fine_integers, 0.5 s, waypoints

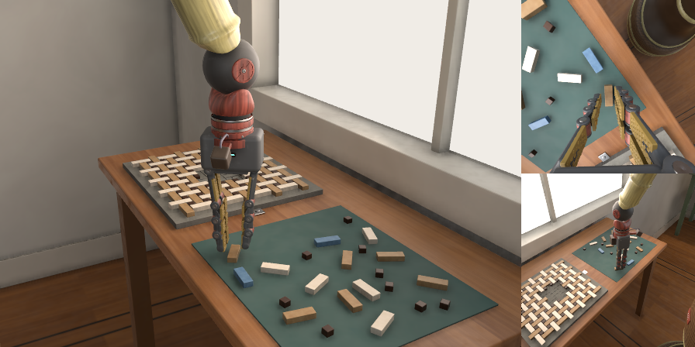R 536 -173 41, 0 0 -100, -58 81 1, 24. Camera -22 -734 469, 69 62 -38, 67 -74 0
53597,-17310,4055,9552,-29902,-91,2447

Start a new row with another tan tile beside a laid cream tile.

53637,-17062,2568,9531,-29892,-18,2450
